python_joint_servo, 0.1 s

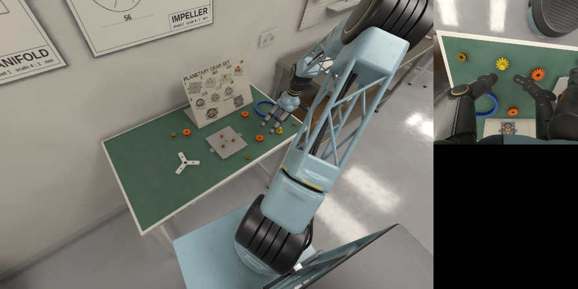R joints 62 43 22 101 -19 43 -133, 528 -475 102, -1 5 -100, -21 98 6, 31, tips 0 -28 176, 30 124 157, 0 26 178, -30 125 157. Torso joints 574. Camera 7 170 868, 55 -27 -79, -44 -90 0
arm.servo_j([1.081, 0.750, 0.377, 1.757, -0.332, 0.747, -2.325])
arm.gripper.move(0.031)
arm.move_thumb(0.000, -0.028, 0.176)
arm.move_index(0.030, 0.124, 0.157)
arm.move_middle(0.000, 0.026, 0.178)
arm.move_ring(-0.030, 0.125, 0.157)
torso.move(0.574)

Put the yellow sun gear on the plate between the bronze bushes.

arm.servo_j([1.080, 0.771, 0.366, 1.750, -0.344, 0.728, -2.325])
arm.move_thumb(0.000, -0.029, 0.176)
arm.move_ring(-0.030, 0.124, 0.157)
